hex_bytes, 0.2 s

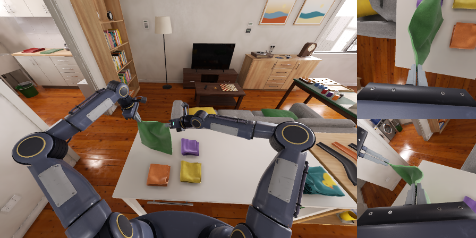R -62 489 498, -71 57 41, 68 43 59, 3. L -234 466 520, 14 97 20, -3 21 -98, 3. Base. Camera 1595, 0 66 75, 100 0 0

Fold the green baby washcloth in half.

84D81B7DB82378466DFA67BD7DF7FC8177EE808FFF800800800
